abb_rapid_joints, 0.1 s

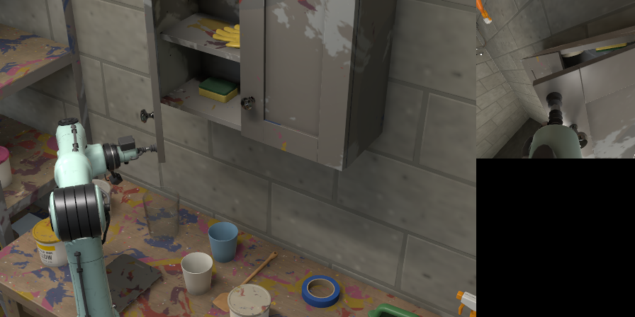R joints -30 -1 18 105 89 -84 -72, 676 114 1455, 82 -57 0, 57 82 6, 40. Camera -450 -933 2448, 68 48 -56, 57 -82 -2
MoveAbsJ [-30.5,-0.9,18.2,105.2,88.6,-83.6,-72.4], vmax, fine, tool0;
g_MoveTo 40.0;

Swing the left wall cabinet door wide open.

MoveAbsJ [-30.5,-4.8,18.0,108.7,88.3,-77.8,-72.3], vmax, fine, tool0;
